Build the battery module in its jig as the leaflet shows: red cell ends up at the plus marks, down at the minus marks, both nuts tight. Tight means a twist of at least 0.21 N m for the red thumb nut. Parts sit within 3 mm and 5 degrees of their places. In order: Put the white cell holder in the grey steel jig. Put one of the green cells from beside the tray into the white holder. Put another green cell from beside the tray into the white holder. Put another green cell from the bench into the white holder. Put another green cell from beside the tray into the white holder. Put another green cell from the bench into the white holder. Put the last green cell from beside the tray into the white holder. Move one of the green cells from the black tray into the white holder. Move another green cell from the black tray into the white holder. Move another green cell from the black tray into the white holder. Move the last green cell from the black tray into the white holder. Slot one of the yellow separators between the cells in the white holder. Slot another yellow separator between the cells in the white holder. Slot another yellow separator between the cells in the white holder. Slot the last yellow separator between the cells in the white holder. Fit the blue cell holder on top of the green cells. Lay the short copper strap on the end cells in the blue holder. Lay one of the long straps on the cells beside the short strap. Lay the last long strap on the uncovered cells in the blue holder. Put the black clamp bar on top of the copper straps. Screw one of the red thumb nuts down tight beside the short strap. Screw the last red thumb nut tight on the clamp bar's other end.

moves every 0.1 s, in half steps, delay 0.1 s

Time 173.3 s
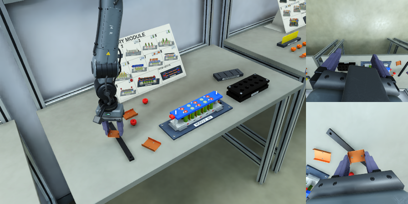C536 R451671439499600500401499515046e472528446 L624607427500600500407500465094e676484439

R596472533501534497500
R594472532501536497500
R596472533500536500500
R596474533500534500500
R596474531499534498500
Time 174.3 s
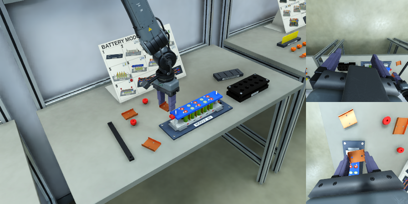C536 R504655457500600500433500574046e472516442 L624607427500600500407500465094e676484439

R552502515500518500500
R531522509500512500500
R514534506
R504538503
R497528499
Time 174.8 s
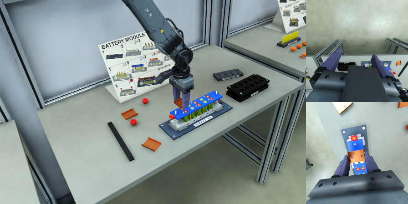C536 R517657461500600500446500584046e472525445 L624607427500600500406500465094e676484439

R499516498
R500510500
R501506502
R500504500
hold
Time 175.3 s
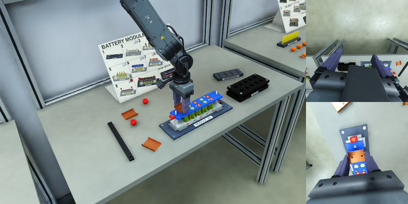C536 R516662461500600500445500584046e472530447 L624607427500600500407500465094e676484439

R500500500
hold
hold
R500506500
R499514498501500497500
R499516498
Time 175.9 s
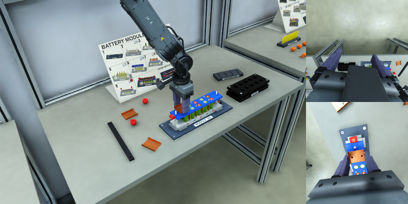C536 R516664461500600500445500584046e472531447 L624607427500600500407500465094e676484439

R499512498
R500508500
hold
R500502500
hold
R500502500500500500514
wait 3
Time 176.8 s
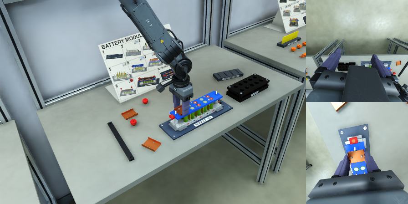C536 R516666461501600500445500584046e472533448 L624607427500600500406500465094e676485439

hold
hold
R500498500
R499486498500502500500
R496474496500506500500
R488474490500512500500
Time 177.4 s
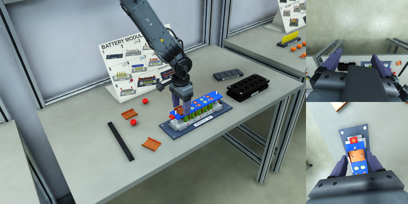C536 R516664461501600500446500584060e472532447 L624607427500600500406500465094e676484439

R481482485500518500500
R474492479500526500500
R469502473500532500500
R466506472500534500500
R466508472500536500500
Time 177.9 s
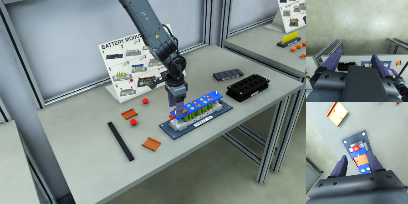C536 R510661455501600500467500595060e472525444 L624607427500600500407500465094e676484439

R465508470500536500500
R465510470500534500500
R465510470500534500500
R466512472501536502500
R466514472501536502500
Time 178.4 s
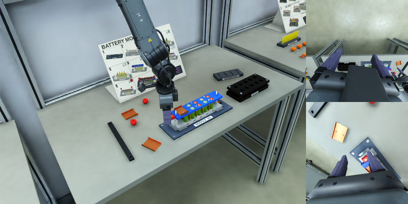C536 R500664447501600500501500600060e472523443 L624607427500600500407500465094e676484439

R469514473500534500500
R466514472500534500500
R465516470500536500500
R465516470500536500500
R466516472500534500500
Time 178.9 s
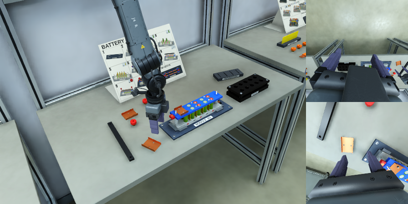C536 R490668439500600500536500593060e472524443 L624607427500600500406500465094e676484439

R471522477500530500500
R477528480500524500500
R485530487500516500500
R491532491501510502500
R496526497
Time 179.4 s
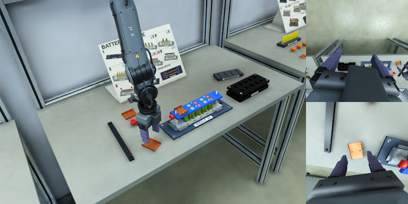C536 R484675434501600500556499583060e472530445 L624607427500600500406500465094e676484439

R500516500
R500508500
R499506498
hold
hold
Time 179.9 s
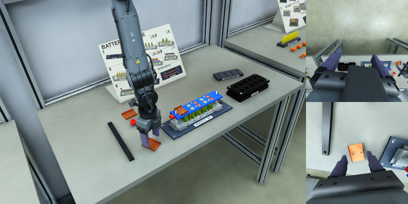C536 R484679433500600501557500582060e473535446 L624607427500600500406500465094e676484439

hold
R498516501
R498530501
R501528502e503530516
R499518498
R497508499
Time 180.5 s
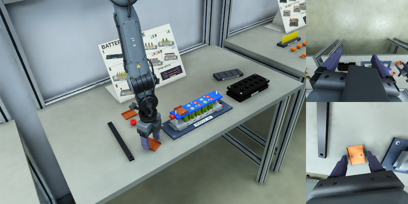C536 R484684433500600501557499582060e474540448 L624607427500600500407500465094e676484439

R501502497
hold
hold
R500502500500500500460
R500502500500500500460
R500502500500500500460
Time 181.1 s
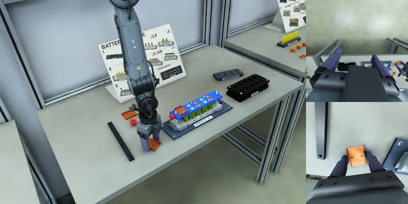C536 R483685433500600501557500582060e474542449 L624607427500600500407500465094e676484439

hold
hold
R500500500500500500460
R500500500500500500490
R500496500500500500490
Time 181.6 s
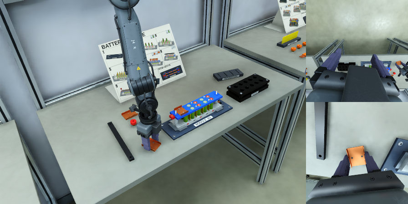C536 R483685433500600501557500582046e474542449 L624607427500600500406500465094e676484439

R503478501500498500490
R507460505500496500500
R518452514499488498500
R530450525499478498500
R541452533500470500500
